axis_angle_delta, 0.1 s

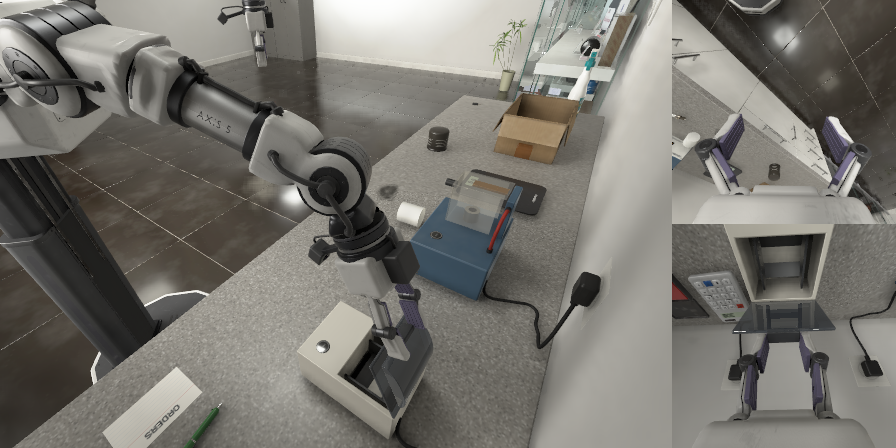R 737 -638 185, 33 -33 -89, 71 71 0, 40. L 563 248 329, 0 0 -100, 0 100 0, 96. Camera 627 -856 545, 10 78 -62, 99 -15 -3

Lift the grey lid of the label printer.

right position: 1.6 -1.6 0.1; rotation: -0.71 -0.70 0.01 6.1; gripper: 3.8
left position: 0.0 0.0 0.0
